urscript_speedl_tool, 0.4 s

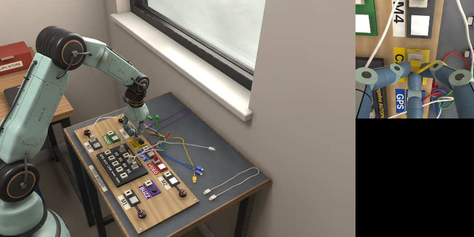R -165 876 1045, -6 100 4, 99 6 10, 4, tips 0 -14 146, 10 8 146, -2 1 144. Base. Camera 934, 0 61 79, 100 0 0

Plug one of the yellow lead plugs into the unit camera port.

speedl(in_tool([-0.001, 0.003, 0.001, 0.00, 0.00, 0.00]), a=5)
rq_move(255)
set_thumb([0.000, 0.006, -0.003])
set_index([-0.006, -0.002, -0.005])
set_middle([0.003, -0.003, -0.006])
set_base([0.000, 0.000, 0.000])
